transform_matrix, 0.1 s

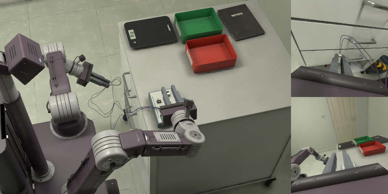R 424 77 905, 0 97 -24, 100 0 0, 23. L 258 544 424, 81 -31 -50, -35 -94 0, 10. Camera 142 -792 2083, 13 59 -80, 97 -23 -1
right matrix: -0.001 1.000 0.003 0.424 0.242 -0.002 0.970 0.077 0.970 0.002 -0.242 0.905; gripper: 0.023
left matrix: 0.473 -0.352 0.808 0.258 -0.176 -0.936 -0.305 0.544 0.863 0.002 -0.504 0.424; gripper: 0.010

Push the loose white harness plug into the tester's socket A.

right matrix: -0.001 1.000 0.003 0.424 0.242 -0.002 0.970 0.077 0.970 0.001 -0.242 0.906
left matrix: 0.468 -0.343 0.815 0.257 -0.171 -0.940 -0.297 0.550 0.867 0.000 -0.498 0.433; gripper: 0.000
